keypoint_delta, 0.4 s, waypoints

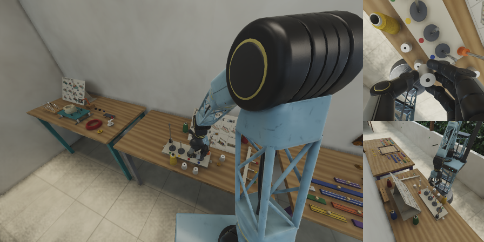R 104 682 480, 0 100 0, 86 0 51, 30, tips 0 -21 175, 30 15 175, 0 32 179, -30 15 175. Base. Camera 827, 0 64 77, 100 0 0

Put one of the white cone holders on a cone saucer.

R492482567513499503483499494t500504499i500503501m500484496r500503501 B500500501
